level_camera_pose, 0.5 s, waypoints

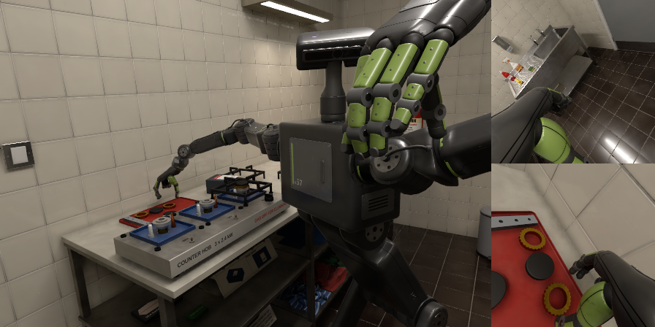R -379 429 1400, 0 100 0, -99 0 12, 68, tips 15 5 125, 24 88 126, 6 89 125, -10 40 66, -22 39 59. L 145 48 312, 0 100 0, 89 0 46, 96, tips 15 12 123, 21 -106 124, 4 -106 125, -13 -107 122, -28 -104 102. Base. Camera 1350, -1 21 98, 100 6 0
R405607600500600500401500512068t500500500i500500500m500500500r500500500l500500500 L536512328500600500589500546096t500500500i500500500m500500500r500500500l500500500 B500500500

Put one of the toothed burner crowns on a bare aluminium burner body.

R405618600501600500401501512069i500501500
